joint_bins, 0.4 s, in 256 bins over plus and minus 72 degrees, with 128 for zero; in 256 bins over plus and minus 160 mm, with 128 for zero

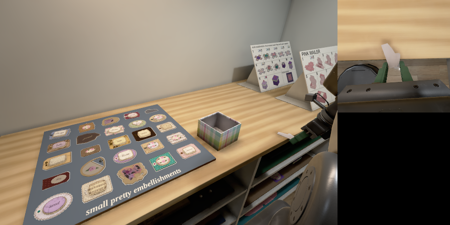R joints 68 49 89 40 39 -101, 282 -444 4, 43 2 -90, 5 -100 0, 29. Torso joints 461. Base. Camera 84 215 403, 77 -41 -49, -48 -88 -1

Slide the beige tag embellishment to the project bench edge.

128 126 128 126 129 130 64 128 128 128 128
